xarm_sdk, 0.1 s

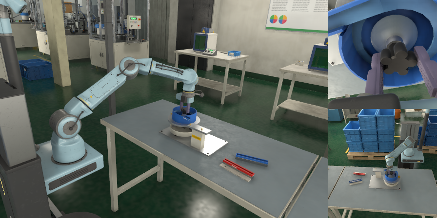R 648 -257 155, 0 0 -100, 10 99 0, 40. Base. Camera -349 -995 661, 68 63 -38, 69 -72 4
arm.set_servo_cartesian([647.7, -257.1, 155.1, -179.9, 0.1, 174.1])
arm.set_gripper_position(477)
base.move(0.0, 0.0, 0.0)

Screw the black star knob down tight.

arm.set_servo_cartesian([644.4, -257.6, 155.1, -179.8, 0.1, 164.9])
arm.set_gripper_position(368)
